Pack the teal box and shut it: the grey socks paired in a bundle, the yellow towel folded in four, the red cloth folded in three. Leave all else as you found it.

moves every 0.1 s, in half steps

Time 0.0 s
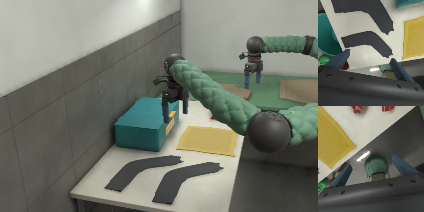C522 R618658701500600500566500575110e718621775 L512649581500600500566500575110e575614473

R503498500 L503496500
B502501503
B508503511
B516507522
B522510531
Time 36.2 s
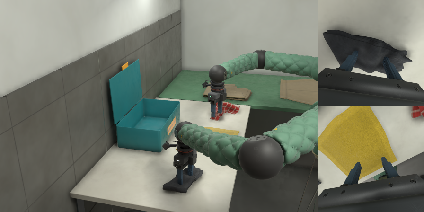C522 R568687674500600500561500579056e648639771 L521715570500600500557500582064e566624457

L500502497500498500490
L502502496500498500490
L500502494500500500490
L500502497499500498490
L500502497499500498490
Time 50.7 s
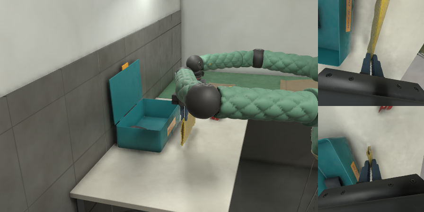C522 R541680698500600500595500470007e645637769 L524679643500600500595500469006e535606518

hold
hold
hold
hold
L503498500
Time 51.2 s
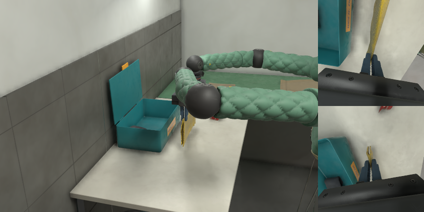C522 R541680698500600500595500470007e645637769 L524680643500600500595500469006e535606518

hold
hold
hold
hold
hold
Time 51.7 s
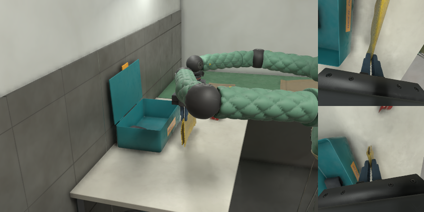C522 R541680698500600500595500470007e645637769 L524680643500600500595500469006e535606518

hold
R504514499502500509500 L504514499504500507500
R507532499504500517500 L507532499506500516500
R515542495507500523500 L516540497507500523500
R522542495508500525500 L522540495508500525490
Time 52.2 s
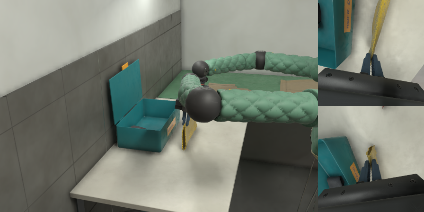C522 R543687697487599504594514470006e649641772 L526687642487599504594514470006e535609516

R530542492508500525500 L530542492508500525500
R536540490508500525500 L538540489509500526500
R542540488508500528500 L542540488508500528500e497516503
R544538486508500528500 L542538488508500528500e495516504
R545538488508500525500 L545536488508500525500e495524510
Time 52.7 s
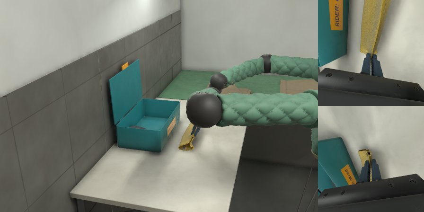C522 R553699694463592512588539472006e660648777 L536699639463592512588539472005e535612514

R545536488507500523500 L546536487507500523500e493530514
R548534485507500523500 L548536485507500523500e492530515
R549534484507500523500 L549534484508500525500
R552534484507500523500 L551534483508500525500
R551532486508500522500 L549530484507500523500
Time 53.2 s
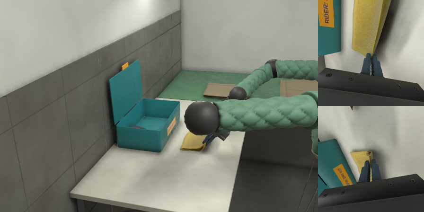C522 R567709690444581518577559476006e672657781 L549709635444581518577559475005e533621516

R545526485508500519500 L546526487506500519500
R539524487506500516506 L539522487506500516510
R523510493 L525510492503500510507e496516520
R510500497500500503518 L510500497501500504519
R506494498 L506496498
